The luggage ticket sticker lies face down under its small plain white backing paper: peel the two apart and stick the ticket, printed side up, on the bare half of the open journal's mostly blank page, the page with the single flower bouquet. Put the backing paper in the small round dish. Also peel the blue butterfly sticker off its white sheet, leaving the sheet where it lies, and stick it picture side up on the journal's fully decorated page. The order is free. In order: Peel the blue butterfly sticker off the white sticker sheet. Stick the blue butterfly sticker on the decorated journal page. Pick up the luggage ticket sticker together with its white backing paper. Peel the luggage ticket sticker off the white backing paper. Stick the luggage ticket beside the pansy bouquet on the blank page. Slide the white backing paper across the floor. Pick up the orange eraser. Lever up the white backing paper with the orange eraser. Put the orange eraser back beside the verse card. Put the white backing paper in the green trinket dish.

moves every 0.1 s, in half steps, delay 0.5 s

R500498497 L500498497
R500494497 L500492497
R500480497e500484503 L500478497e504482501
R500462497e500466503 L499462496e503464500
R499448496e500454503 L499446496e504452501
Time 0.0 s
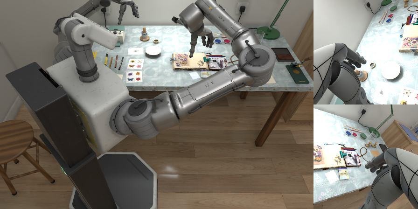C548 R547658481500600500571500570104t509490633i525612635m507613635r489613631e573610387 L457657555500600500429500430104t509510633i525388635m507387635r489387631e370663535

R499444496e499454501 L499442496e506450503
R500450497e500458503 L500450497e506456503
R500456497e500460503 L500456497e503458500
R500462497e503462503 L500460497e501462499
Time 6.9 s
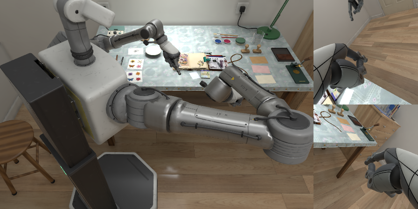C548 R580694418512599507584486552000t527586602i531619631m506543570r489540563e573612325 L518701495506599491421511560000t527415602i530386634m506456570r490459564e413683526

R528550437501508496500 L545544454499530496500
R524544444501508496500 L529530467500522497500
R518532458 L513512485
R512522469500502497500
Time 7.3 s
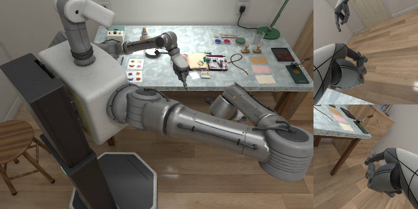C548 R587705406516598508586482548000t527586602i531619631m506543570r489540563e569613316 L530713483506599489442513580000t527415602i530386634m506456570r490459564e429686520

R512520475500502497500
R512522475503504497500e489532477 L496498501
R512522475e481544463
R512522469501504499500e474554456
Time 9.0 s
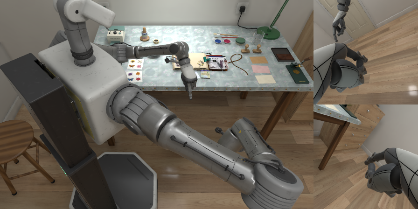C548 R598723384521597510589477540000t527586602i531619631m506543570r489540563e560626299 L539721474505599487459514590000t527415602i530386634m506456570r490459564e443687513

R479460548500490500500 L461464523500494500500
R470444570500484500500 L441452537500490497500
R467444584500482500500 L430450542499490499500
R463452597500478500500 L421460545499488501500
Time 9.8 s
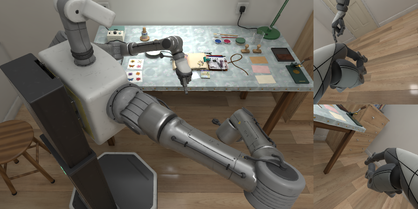C548 R594715394520597511585477547000t527586602i531619631m506543570r489540563e561625301 L530714479507599488454514588000t527415602i530386634m506456570r490459564e435686518

R457486611501474499500 L408488555499486501500e401492509
R457488611500476500500 L410492553500486500500e401492504
R458492612501476501500 L410498553501486501500
R460498611503474500500 L411504555500486503500
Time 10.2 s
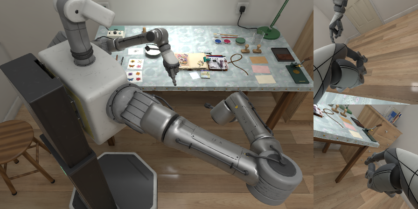C548 R586709416517597514576478561000t527586602i531619631m506543570r489540563e567634310 L513709490508599488446514583000t527415602i530386634m506456570r490459564e417685524

R458506609503474500500 L411508555499484501500
R458510609501476499500 L410512553499484501500
R458512609501476499500 L410514553500486500500
R458514609500476500500 L411514552500486500500
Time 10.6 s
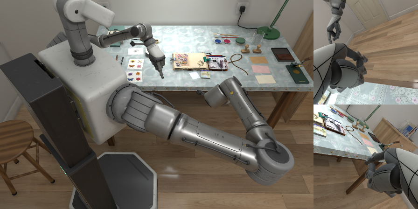C548 R577706440515598517564478573000t527586602i531619631m506543570r489540563e574646326 L495707501510599489438515577000t527415602i530386634m506456570r490459564e396683526

R460516608501476501500 L413514551500486503500
R461516604503476500500 L420518546500488503500
R464518598503478500500 L428524544501488501500
R469524586503482500500 L440532536500490500500
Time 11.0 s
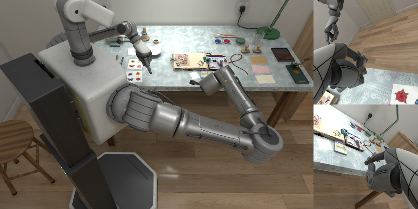C548 R569708463512597519550478584000t527586602i531619631m506543570r489540563e578654346 L477708512511599490429515569000t527415602i530386634m506456570r490459564e374679524

R476530570503484500500 L451536527500492500500
R482536553503486500500 L461532520501494501500
R485536545503490500500 L473524515501494501500
R487534535503492500500 L484514507
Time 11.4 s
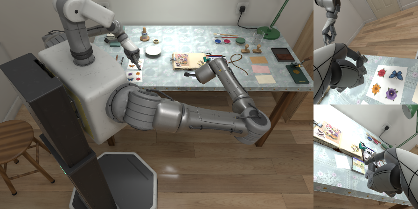C548 R560712486508598520535478591000t527586602i531619631m506543570r489540563e578659367 L460712523511599491423515562000t527415602i530386634m506456570r490459564e356673519

R491528525501494501500
R496516513
L500498497
R501498499501500499500
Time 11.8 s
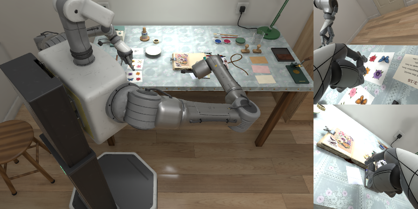C548 R555718500506598521524478594000t527586602i531619631m506543570r489540563e575662382 L450719529512599492420515558000t527415602i530386634m506456570r490459564e347671514

R501498496
hold
hold
hold
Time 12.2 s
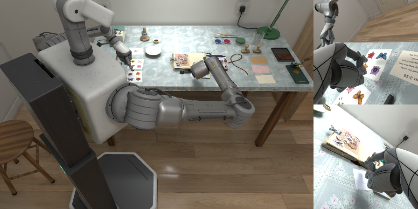C548 R553723506504597522521478595000t527586602i531619631m506543570r489540563e572665388 L449721529512599492419515557000t527415602i530386634m506456570r490459564e346672513

R501498496
L501498496
R501498496
hold
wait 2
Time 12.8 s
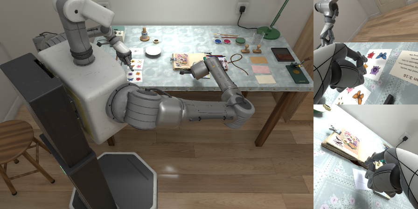C548 R553723505505597522521477595000t527586602i531619631m506543570r489540563e572665388 L449721529512599492419514557000t527415602i530386634m506456570r490459564e346671513

R500504494 L503506494
R502508493 L504516493
R502512490 L504520490
R502510490 L504520490
R500510489 L504520490
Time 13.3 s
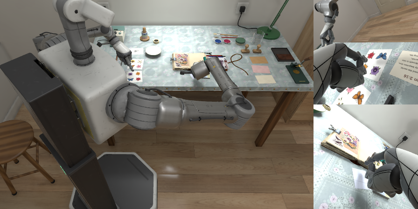C548 R553723505505597522521477595000t527586602i531619631m506543570r489540563e572665387 L449721529512599492419514557000t527415602i530386634m506456570r490459564e346672513

R502508490 L504520490
hold
L500502497
R500500497
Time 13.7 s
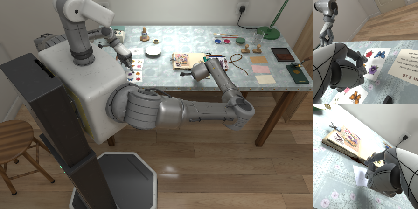C548 R554725504505597522521477595000t527586602i531619631m506543570r489540563e572666387 L450724528512599492419514557000t527415602i530386634m506456570r490459564e347673512

hold
hold
hold
L500502497
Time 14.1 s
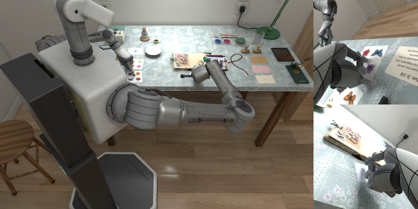C548 R554727503505597522521477595000t527586602i531619631m506543570r489540563e572667385 L450728527512599492419514557000t527415602i530386634m506456570r490459564e347676511

L500506497
hold
Li501496497
Li501496497
Li501495496
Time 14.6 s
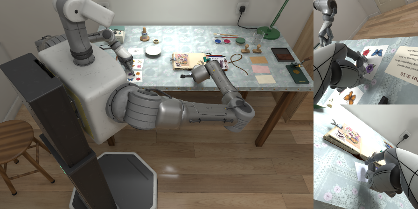C548 R554727503505597522521477595000t527586602i531619631m506543570r489540563e572667385 L450728527512599492419514557000t527415602i530386634m506456570r490459564e347676511

hold
R499502499 L500500494i501496496
R500508497 L500500492t500501500i500498498
R500512497 L500500489i500501500
R499512496 L499498487i500502501
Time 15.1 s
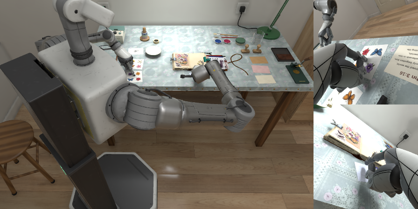C548 R554727503505597522521477595000t527586602i531619631m506543570r489540563e572667385 L450728527512599492419515557000t527415602i530385634m506456570r490459564e347676511

R497508494 L500498486
R499506490 L500498486
R500504489 L499498484i500500501
R500502486 L499498484i500502501
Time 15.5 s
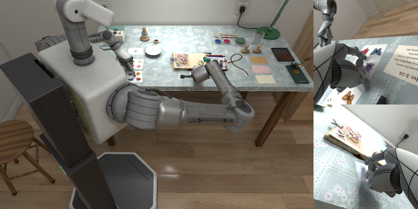C548 R554728503505597522521477595000t527586602i531619631m506543570r489540563e572667385 L450729526512599492419514557000t527414601i531380629m506456570r490459564e347676511

R499500484i500500499 L500498486i500501501
R500500483 L500498486
R500500483i500499500 L499498487
R500500486 L499500487
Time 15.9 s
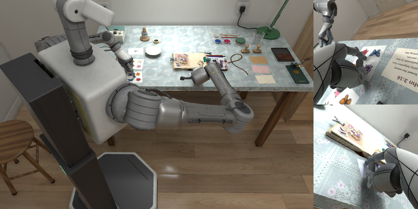C548 R554730502505597522521477595000t527586602i531619631m506543570r489540563e572668385 L450729524512599492419514557000t527415601i531381630m506456570r490459564e347677510

R499500490i499498501
Li499500500
L500498497
hold
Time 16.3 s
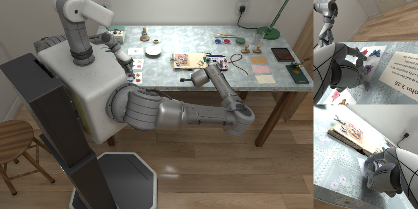C548 R554731499505597523521477595000t527586602i531620630m506543570r489540563e572669382 L450729521512599492419514557000t527415601i531382631m506456570r490459564e346677509

Ri500497501
R500500489 L500498494i501500500
R499500482 L500498489e504510496
R499500476i500497502 L500498483
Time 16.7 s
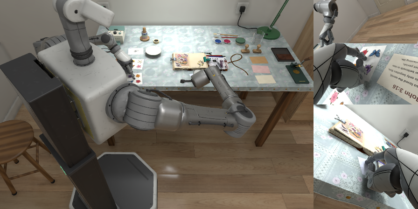C548 R554731498505597523521477595000t527586602i531620630m506543570r489540563e572669381 L450729520512599492419515557000t527415601i530382631m506456570r490459564e345677509

R501498475 L500500480
R501498475 L499500482
R499500476i499497501 L499498482
R501500475i499497501 L499498479
R501500475 L499498479
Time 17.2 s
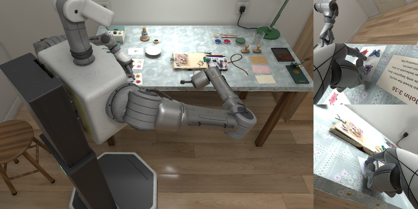C548 R554731496505597523521477595000t527586602i531620630m506543570r489540563e573669379 L450729519512599492419515557000t527415601i531381631m506456570r490459564e345677508

R501500475i500497501 L500498480
R499500476 L500498480
R499500476 L500500480i500500499
R498500474 L499500482
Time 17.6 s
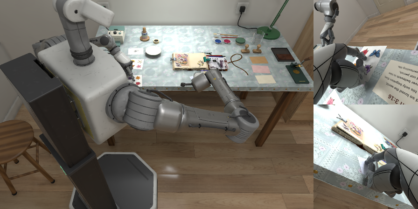C548 R554731491505597523521477595000t527586602i531620631m506543570r489540563e573669375 L450729515512599492419514557000t527415601i531381631m506456570r490459564e344678507

R499500473i499497501 L500498483
R501500475 L500498486i500501500
R500500477 Li500500501
R499500479 L499498496
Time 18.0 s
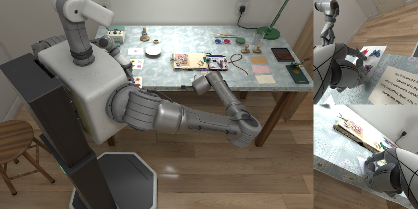C548 R554731486505597523521477595000t527586602i531619631m506543570r489540563e574668370 L450729512512599492419514557000t527415601i531381631m506456570r490459564e343679506

Li500501501
R499500493 Li500501500
hold
hold
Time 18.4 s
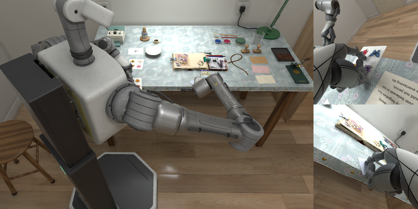C548 R554731482505597523521477595000t527586602i531619631m506543570r489540563e575668366 L450729509512599492419514557000t527415601i531382630m506456570r490459564e343679505

hold
R500496500
R500490500i500497500 Li500500501
R500484503
R499476504
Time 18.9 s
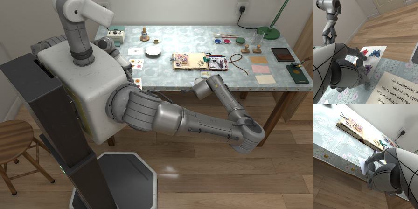C548 R554731479505597523521477595000t527586602i531619631m506543570r489540563e575668363 L450729509512599492419514557000t527415601i531382631m506456570r490459564e342679505

R498466510i501502500e504490510 Li500499500
R498454516i500503500
R494436520i500502500 Li500499499
R490420521
R488416520 Li500499499
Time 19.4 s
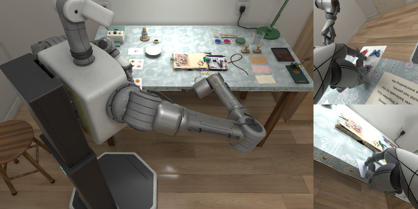C548 R554729480505597522521477595000t527586602i531616631m506543570r489540563e575667364 L450729509512599492419514557000t527415601i531381631m506456570r490459564e342679505

R490426518 Li500502500
R493454513
R497482503
R500496497
